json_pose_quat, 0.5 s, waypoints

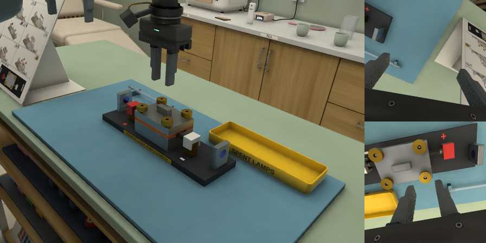R 629 -198 999, 0 0 -100, 21 98 1, 32. L 626 70 1098, 0 0 -100, 0 100 0, 110. Camera 50 -554 1258, 78 40 -48, 49 -87 7
{"right": {"position": [0.629, -0.198, 0.999], "rotation": [0.001, 0.106, 0.994, 0.003], "gripper": 0.032}, "left": {"position": [0.626, 0.070, 1.098], "rotation": [0.000, 0.000, 1.000, 0.000], "gripper": 0.110}}

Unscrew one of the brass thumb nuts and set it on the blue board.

{"right": {"position": [0.629, -0.197, 0.968], "rotation": [0.001, 0.192, 0.981, 0.002]}}
